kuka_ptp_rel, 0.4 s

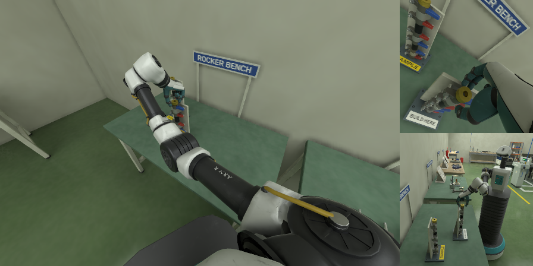R joints 66 -15 55 -44 -104 61, 651 -184 334, 2 1 -100, 43 -90 0, 40, tips 15 19 124, 23 74 125, 6 74 125, -10 41 65, -21 39 59. Torso joints 340. Base. Head -26 44. Camera 87 -38 702, 62 -32 -72, -44 -90 2

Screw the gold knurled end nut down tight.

PTP_REL {A1 -5.88, A2 3.90, A3 17.62, A4 19.71, A5 4.93, A6 -39.51}
GRIP(40.3)
SET_ring({ring_x 0.0, ring_y -1.0, ring_z 0.2})
